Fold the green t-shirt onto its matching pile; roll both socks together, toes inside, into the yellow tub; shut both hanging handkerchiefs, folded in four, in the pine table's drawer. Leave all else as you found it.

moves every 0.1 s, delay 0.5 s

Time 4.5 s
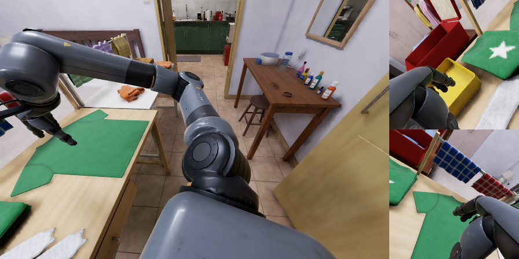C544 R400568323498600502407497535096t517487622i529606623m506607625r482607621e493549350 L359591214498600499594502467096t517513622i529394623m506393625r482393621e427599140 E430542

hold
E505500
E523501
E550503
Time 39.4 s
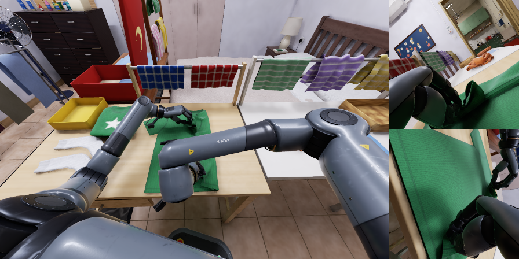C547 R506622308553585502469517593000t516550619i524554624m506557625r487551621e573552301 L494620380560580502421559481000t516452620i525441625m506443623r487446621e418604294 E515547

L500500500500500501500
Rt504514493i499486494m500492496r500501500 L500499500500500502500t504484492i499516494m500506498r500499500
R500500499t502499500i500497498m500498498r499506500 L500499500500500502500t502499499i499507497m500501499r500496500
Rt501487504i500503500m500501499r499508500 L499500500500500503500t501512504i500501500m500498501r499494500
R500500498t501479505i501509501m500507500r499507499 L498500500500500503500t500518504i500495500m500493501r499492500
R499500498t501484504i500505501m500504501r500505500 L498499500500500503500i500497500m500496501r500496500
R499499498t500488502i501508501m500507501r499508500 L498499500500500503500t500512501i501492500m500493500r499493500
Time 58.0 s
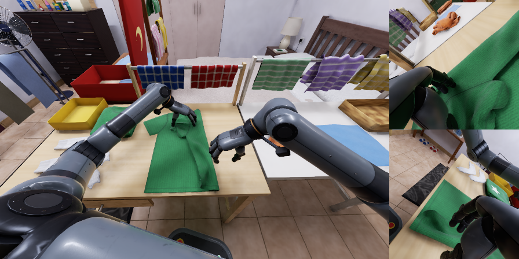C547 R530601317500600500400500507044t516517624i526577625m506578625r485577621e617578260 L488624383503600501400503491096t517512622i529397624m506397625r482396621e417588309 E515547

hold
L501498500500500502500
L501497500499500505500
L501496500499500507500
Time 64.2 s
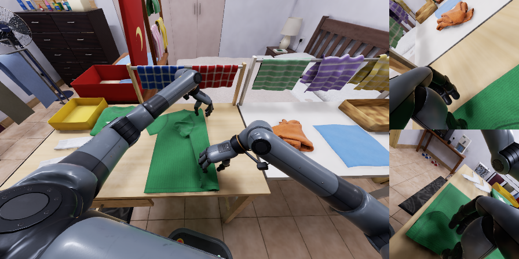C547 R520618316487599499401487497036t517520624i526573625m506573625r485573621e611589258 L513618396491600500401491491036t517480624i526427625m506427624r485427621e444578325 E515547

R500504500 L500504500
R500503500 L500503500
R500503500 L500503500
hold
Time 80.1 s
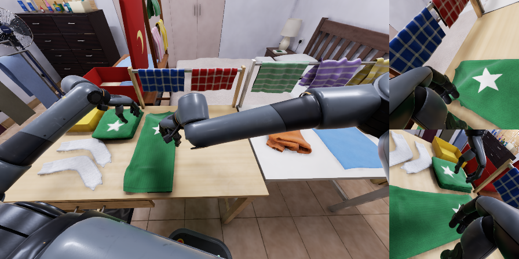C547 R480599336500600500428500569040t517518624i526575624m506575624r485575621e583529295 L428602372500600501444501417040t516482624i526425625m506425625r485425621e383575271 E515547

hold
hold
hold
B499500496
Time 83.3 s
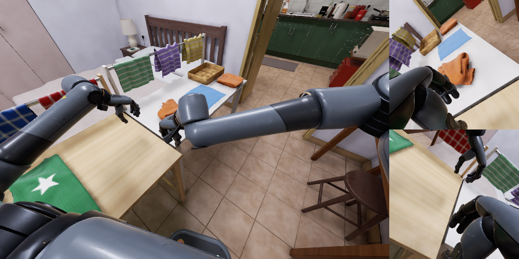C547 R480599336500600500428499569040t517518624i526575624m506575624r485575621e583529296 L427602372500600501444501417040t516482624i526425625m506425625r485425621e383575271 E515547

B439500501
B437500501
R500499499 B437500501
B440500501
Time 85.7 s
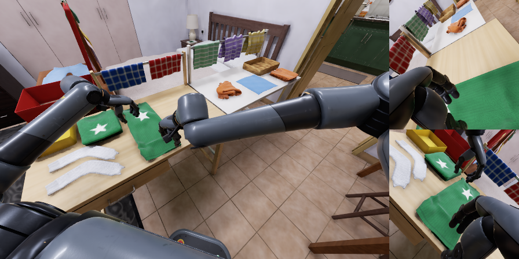C547 R479599336500600500428500569040t517518624i526575624m506575624r485575621e585529294 L427602372500600500444500417040t516482624i526425625m506425625r485425621e384575274 E515547

B491499561
L501500501 B492499554
B493499544
L502499500 B494500534
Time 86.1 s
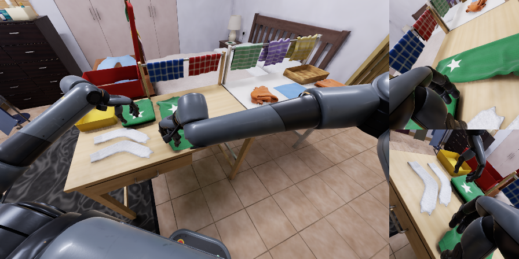C547 R479599336500600500428500569040t517518624i526575624m506575624r485575621e585529294 L427602372500600500445500417040t516482624i526425625m506425625r485425621e384575274 E515547

L502500500 B496500523
R502500500 L502500501 B498500512
L502500501500501500500 B503500506
B513500510
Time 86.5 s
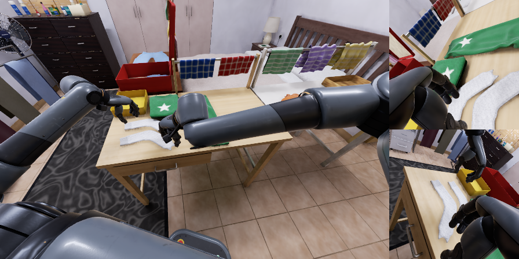C547 R479599336500600500428500569040t517518624i526575624m506575624r485575621e585529295 L427602372500600500445501417040t516482624i526425625m506425625r485425621e384575273 E515547

B526500523
B539501536
L499503504 B549502546
L498502503 B556503551
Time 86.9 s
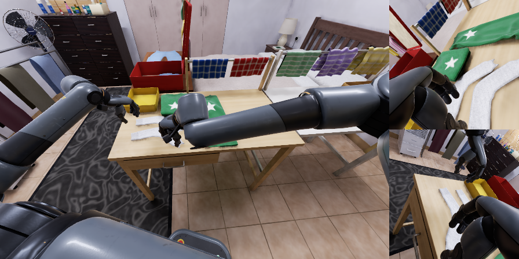C547 R480599336500600500428500569040t517518624i526575624m506575624r485575621e583529296 L428602372500600501445501417040t516482624i526425625m506425625r485425621e383575271 E515547

B560503554
R499500500 B561503553
B558503551
B552502546
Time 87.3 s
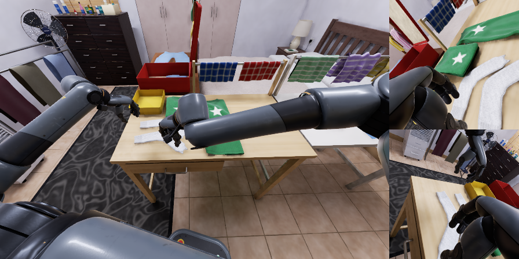C547 R479598336500600500428499569040t517518624i526575624m506575624r485575621e584529292 L427602372500600501444501417040t516482624i526425625m506425625r485425621e383575271 E515547

B544502535
B533501522
R501499498 L501499498 B519501513
R502498497 L502498498
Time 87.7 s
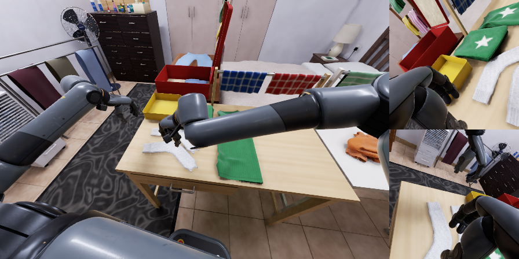C547 R479599336500600500428500569040t517518624i526575624m506575624r485575621e583529291 L427602372500600500444501417040t516482624i526425625m506425625r485425621e383575270 E515547

hold
hold
hold
hold
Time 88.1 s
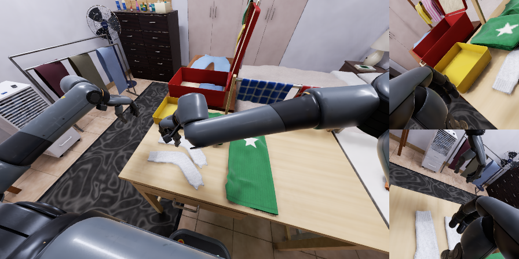C547 R479599335500600500428500569040t517518624i526575624m506575624r485575621e583529293 L427603372501600500444500417040t516482624i526425625m506425625r485425621e383575269 E515547

R500501502
L500500499
hold
hold
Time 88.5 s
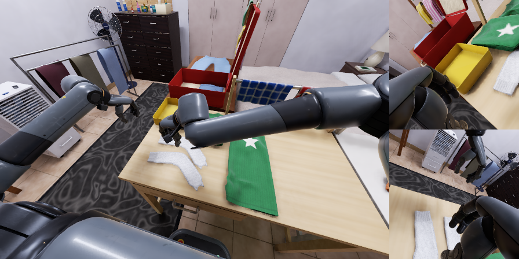C547 R480598336500600500428500569040t517518624i526575624m506575624r485575621e583529296 L428602372500600501444501417040t516482624i526425625m506425625r485425621e383575272 E515547

hold
B500500500 E495501
E476505
E452509
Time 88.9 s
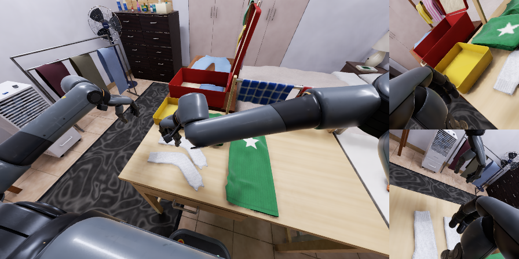C547 R480599336500600500428500569040t517518624i526575624m506575624r485575621e583529296 L428602372500600501444501417040t516482624i526425625m506425625r485425621e383575271 E515547

E440512
E449510
hold
hold
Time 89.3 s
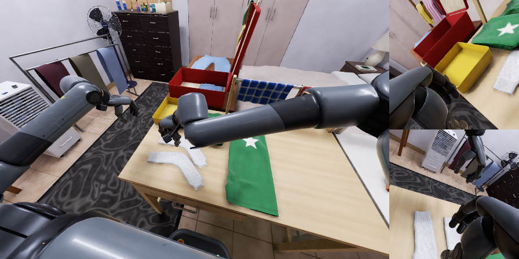C547 R478599335500600500427500568040t517518624i526575624m506575624r485575621e583529296 L426602371500600501445501416040t516482624i526425625m506425625r485425621e382575269 E514547

hold
hold
hold
hold
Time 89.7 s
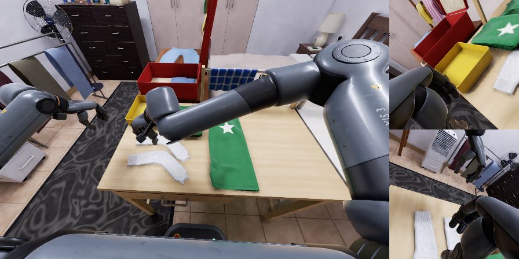C550 R457598328500600500414500550040t517518624i526575624m506575624r485575621e567529313 L397602352500600501465501406040t516482624i526425625m506425625r485425621e378574243 E502550

Ri500501500r500501500
R503500501500503500500t500499500m500501500 L503500500500501500500t501501500i500499500m500499500r500499500
R507500502500506500500t500498500i500502500m500502500r500502500 L506500500t501502500i500498500r500498500
R513501503500507500500 L511501500500502500500m500499500
R520502504500507500500t500498500i500502500m500502500r500502500 L516501501t500502500i500498500m500498500r500498500
R525503505500507500500m500501500 L521501501500501500500
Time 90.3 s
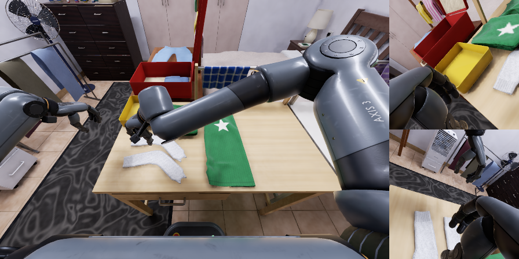C550 R454598327500600500412500548040t517518624i526575624m506575624r485575621e565529315 L394601349500600501468501405040t516482624i526425625m506425625r485425621e377574239 E500550

R530504506500507500500t500498500m500501500r500502500 L525501501500502500500t500502500i500498500m500498500
R534504507500507500500i500501500m500501500 L529502501500502500500i500499500r500499500
R538504508500507500500t500498500i500502500m500502500r500502500e531498489 L533503501500502500500t500502500i500498500m500498500r500498500
R541505509500506499500 L536503502i500499500m500499500
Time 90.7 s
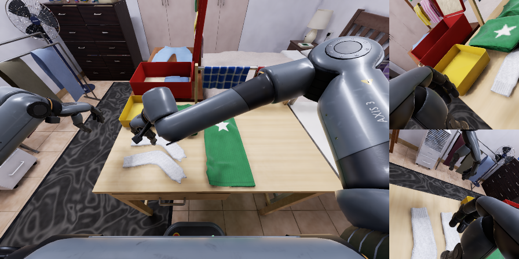C550 R458598328500600500417500555043t517517624i526577624m506577625r485577621e567529315 L398602349500600500466501406043t517483624i526423625m506424625r485423621e378574240 E500550

R543505510500506499500t500498500i500502500m500502500r500502500 L538503502500502500500t500502500i500498500m500498500r500498500
R545506511499507500500 L540503502m500499500
R547506511499507500500t500498500i500502500m500502500r500502500 L541504502500502500500t500502500i500498500m500498500r500498500
R547506511500507499500m500501500r500501500e532499476 L543504501
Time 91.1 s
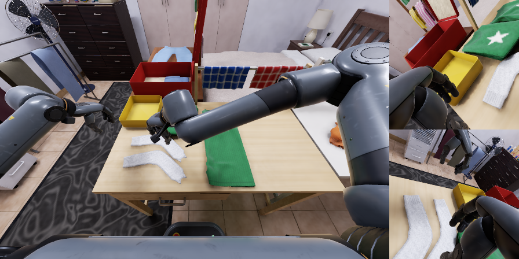C550 R472600331499600500423499564046t517515624i526578624m506578625r485579621e579531313 L409603349500600500463500407047t517485624i526422625m506421625r485422621e378574242 E500550

R546507510500507499500t500498500i500502500m500501500r500502500e531497474 L544504501500502499500t500502500i500498500m500498500
R545507510500507500500m500501500r500501500e528499473 L543505502i500499500r500499500
R544507511500507500500t500498500m500502500r500502500 L543505502501502500500t500502500i500498500m500498500r500498500
R542507511500507499500i500501500 L542504502501502500500i500499500m500499500
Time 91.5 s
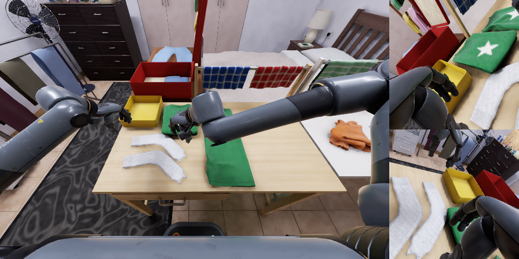C550 R492602336499600500430499572050t516513624i527580624m506581625r484581621e594531305 L426604350499600500461500408051t517487624i527420625m506420625r484419621e378575248 E500550

R540507510499507499500t500498500i500502500m500502500r500502500 L541505502500502499500t500502500i500498500m500499500r500498500
R536507509499506500500 L539505502m500499500
R532507509500507500500t501498500i500502500m500502500r500502500 L537505502500502500500t500502500i500498500m500498500r500498500
R527507508500507500500r500501500 L535505502
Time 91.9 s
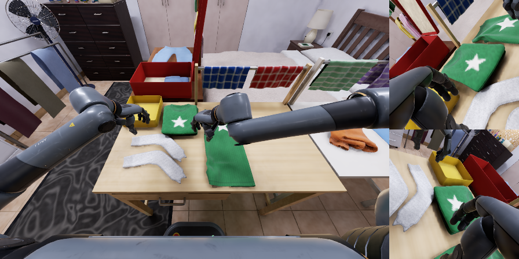C550 R512605341499600500438499579054t516511624i527582624m506582625r484582621e608531293 L446607351500600500459500409054t517489624i527418625m506418625r484418621e381578258 E500550

R522507507500507499500 L533505502500502500500
R518507506 L531506502501501499500
R516508506501502500500 L529507502501499499500
R515509506501502500500 L530507501
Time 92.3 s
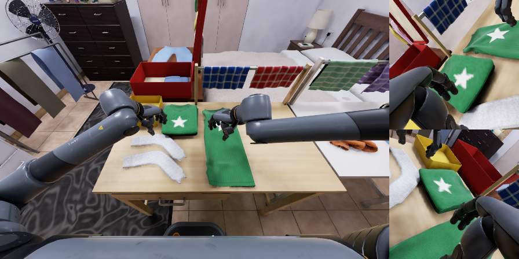C550 R529608345499600500446500584058t516510624i527584624m506584624r484584621e617531283 L464609352500600500457500410058t517490624i527416625m506416625r484416621e388584269 E500550

R515510505500502500500 L531509502500499500500
R514510505 L532510502501499500500
R514511506500502500500 L532511502501499500500
R514511506e501502498 L532511502501499499500
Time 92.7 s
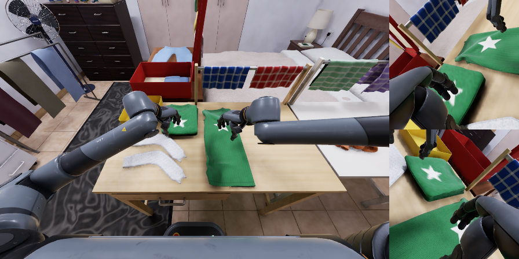C550 R538612348500600500453500588060t517509624i527585624m506585624r484585621e620532278 L478611353500600500455500411060t517491624i527415625m506415625r484415621e396589278 E500550

R513511506501501500500e501501499 L532511502501499499500
R512511505501502500500 L531512502
R511512504 L530512503500498500500
R510511505500501501500 L528511502
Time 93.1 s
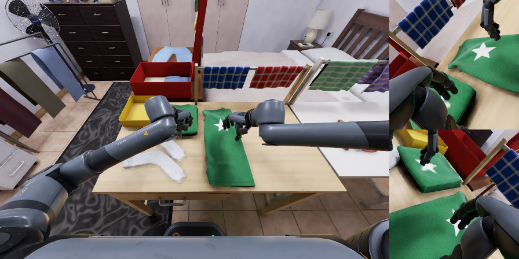C550 R545616351500600500456500590060t517509624i527585624m506585624r484585621e621534276 L492616354500600501457500410060t517491624i527415625m506415625r484415621e406593285 E500550

R509510505501502501500 L526510502501499499500
R508509504501502500500 L523510502501499499500
R507508503 L521508501
R506507502500501500500 L517507501501499500500
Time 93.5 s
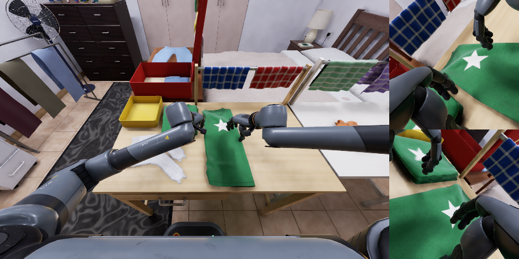C550 R551622353500600501458499591060t517509624i527585624m506585624r484585621e622535275 L506621355500600501458501409060t517492624i527415625m506415625r484415621e416597290 E500550

R505506502500502500500 L513506501501498500500
R503504502501502500500 L509504501e506500504
R501502501 L506503500501499499500
R500501500500501500500
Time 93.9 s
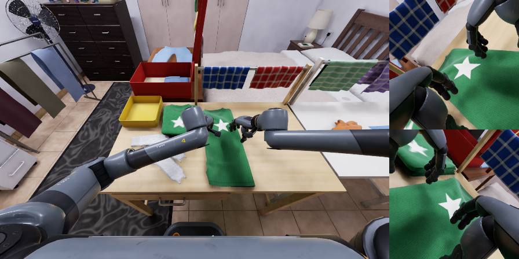C550 R555626355499600502460498592060t517509624i527585624m506585624r484585621e622538275 L517626356500600501460501408060t517492624i527415625m506415625r484415621e426599293 E500550

hold
hold
hold
R500502500 L500502500
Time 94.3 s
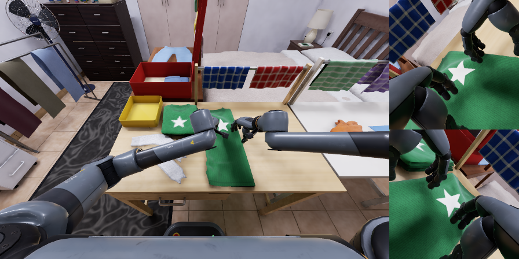C550 R557628356499600502462497592060t517509624i527585624m506585624r484585621e622539275 L522628356500600502462502408060t517492624i527415625m506415625r484415621e432599295 E500550

R499505500 L500505500
R498508500 L501509500
R498510500 L501511500
R499510500 L500511501
R499509500 L500510501
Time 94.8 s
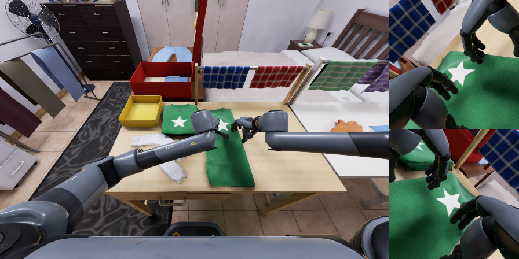C550 R557628356499600502463498593060t517509624i527585624m506585624r484585621e622539275 L523628356501600503462503407060t517492624i527415625m506415625r484415621e432599295 E500550

R499506500 L500507500
R500504500 L500505499
R500504500 L500504500
R500504500 L500504500
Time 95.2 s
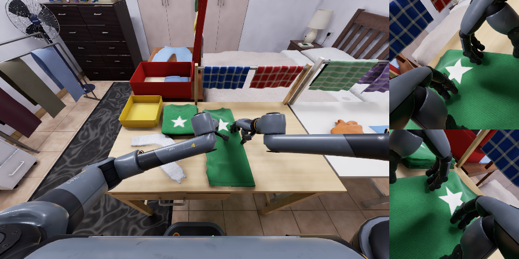C550 R556631356499600502463498593060t517509624i527585624m506585624r484585621e622541276 L523631356501600503462503407060t517492624i527415625m506415625r484415621e432600294 E500550

Rt499500500 L499503500
R500503500 L499502500
hold
hold
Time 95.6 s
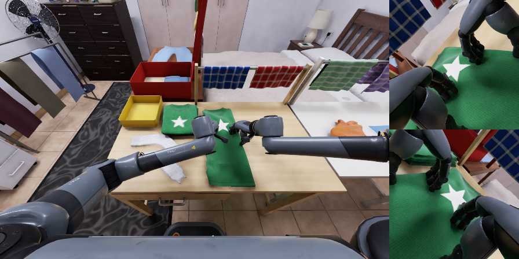C550 R556634356499600502463498593060t517509624i527585624m506585624r484585621e622543277 L523635356501600503462503407060t517492624i527415625m506415625r484415621e432601293 E500550

L500502501
Rt499502500i500498500m500498500r500498500 Lt500498500i500502500m500502500r500502500
Rt500508500i500495500r501494500 L500502500t500492500i500505500r501506500
Rt501517499i499490500m500495500 Lt501482498i499510499m500505499
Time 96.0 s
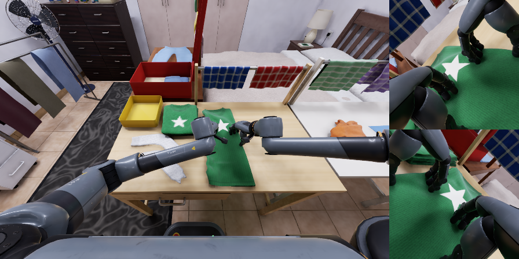C550 R556635357499600502463498593060t517508624i527585624m506585624r484585621e622544278 L523636357501600503462503407060t517491624i527415625m506415625r484415621e432601293 E500550

Rt502529496i499484499m500492499r500495500 Lt502470494i499516498m500509498r500505500
R500503500500499500500t503533492i498481497m500488498r500495500 Lt503467491i499519497m500512498r500505500
Rt502523494i499484497m500489499r501492500 L501501501t502480495m500511499r501508500
Rt500508497i499491498m500492499r501492500 Lt500494499i500507499m500508500r501508500
Rt499495502i500499500m500497500r500496500 L500500500500501500500t499506503i500500501m500502501r500504500
Rt498486504i500505501m500501501r500501500 Lt498515505i501495502m500498501r500500501
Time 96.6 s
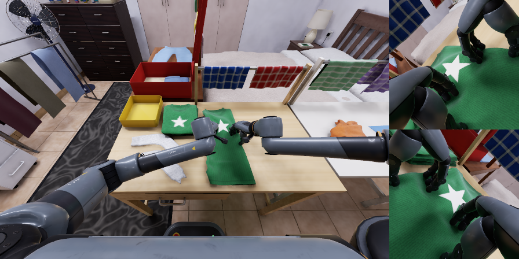C550 R556635357499600502463498593045t517518623i526578624m506581624r484580621e622544278 L523636357501600503462503407043t517480623i526422624m506419624r484420621e432601293 E500550

R500501499t498479505i501509502m500504502r500504500 L500500500t498521505i501490502m500496501r500497500
Ri501507502m500502502r500501500 Li501493501m500499501r500499500
R500502500500499500500t499487502i500506501 Lt500512502i500495501m500499501
Rt500497501i500500501m500498500r500497500 Lt500503501i500501501m500502501r500503500
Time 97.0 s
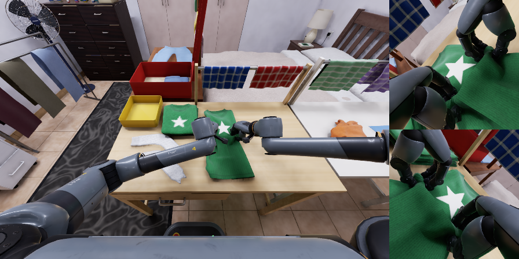C550 R556635357499600503462497592009t519542618i525564622m506570623r485571621e622544277 L524636356501600503462503407008t519458618i525436622m506430623r485428621e433601293 E500550

Rt500504500i500499500m500499500r501494500 Lt500495500i500501500m500501500r501506500
R500503499t501513498i500495499m500498499 L501502500t501486498i500506499m500503499
Rt502524494i499489497m500495498 L501502500500501500500t502475494i499512497m500506498r500504500
Rt504532488i499483495m500491497r500498500 Lt503469488i499517495m500509497
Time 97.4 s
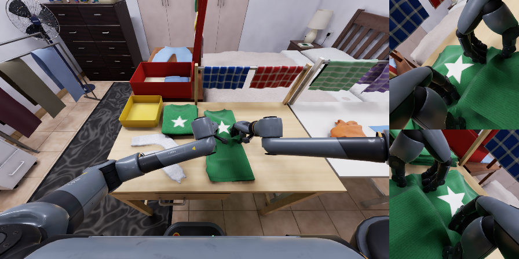C550 R556635357499600503462497592032t517523623i526571624m506572625r485573621e622544278 L524636357501600503462503408032t517477623i526428624m506428624r485427621e432601293 E500550

R499502500t503526490i499485496m500491498r500498500 Lt503475489i499515495m500509497r500503500
Ri499488496m500492498r500497500 Lt502483492i499512496m500508498r500504500
Rt502517492i499487496m500492498r500496500 L500500500
R500501500499499500500t502518491i499485495m500491498r500496500 Lt503483492i499514495m500508498r500503500
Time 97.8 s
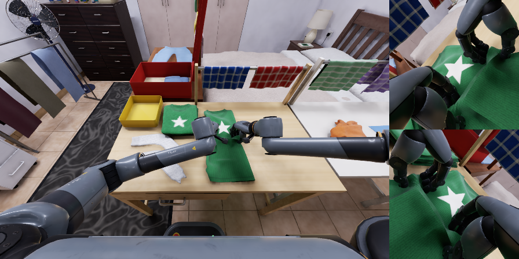C550 R556635356499600503461497592024t517529623i525568624m506570624r486567621e622544278 L524636357501600503461503408023t517470623i525432624m506430624r486433621e433601293 E500550

Rr500496500 Lt503482492i499515495m500508498r500503500
Rt503519491i499484495m500491498r500497500 L500501500499501500500i499516495m500509497
R500502499t503520490m500491497r500497500 Lt503481491r500502500
Ri499484494m500490497 L500501500t503480490i499517494m500510497r500502500
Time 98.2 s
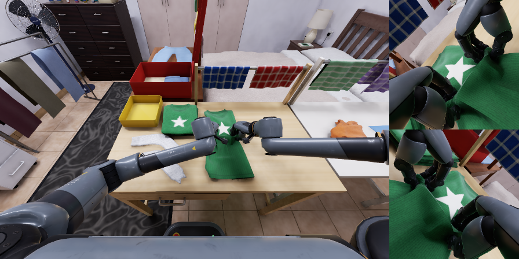C550 R555635356499600503461497592003t518544619i525562623m506565623r486565621e622544277 L524636356501600503461503408003t517456619i525438623m506436623r486436621e432601293 E500550

R499502499t503521490i499483494r500498500 Li499517494r500502500
R499502499500499500500r500498500 L501501500t503479490i499518494r500502500
Rt503522489m500490496 Lm500510496r500502500
Rt503523489i499482493m500489496r500498500 L500501500500501500500t503478489i499518493
